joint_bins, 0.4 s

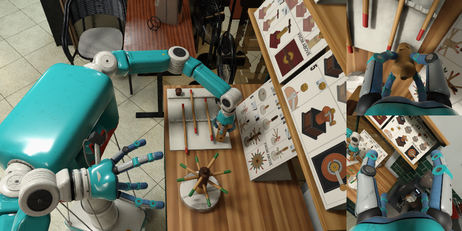R joints 80 74 -12 119 -94 72 -49, 422 -203 1489, 78 58 -24, 58 -81 -8, 126, tips 0 -73 123, 72 0 123, 0 72 123, -72 0 123. L joints 63 54 -63 70 82 -83 -67, 551 365 946, 0 0 -100, 7 100 0, 38, tips 0 25 123, 26 0 123, 0 -26 123, -25 0 123. Torso joints 527. Base. Camera 543 -461 2054, -17 59 -79, 95 31 2

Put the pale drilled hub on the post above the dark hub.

128 128 128 128 128 128 128 255 128 128 128 128 128 128 128 128 128 128 128 128 135 143 139 162 130 124 160 47 128 126 127 126 128 127 128 130 126 131 128 126 128 128 128 128
